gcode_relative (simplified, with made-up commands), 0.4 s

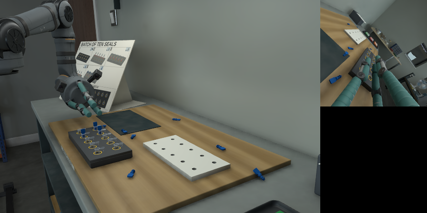R 417 -56 87, 0 -99 -13, 4 -13 99, 18. Base. Camera 223 -794 278, 47 85 -25, 87 -49 -4

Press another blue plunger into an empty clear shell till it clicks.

G91 G1 X8.0 Y-6.3 Z12.4 A10.4 B-29.9 C-9.5 S44.3
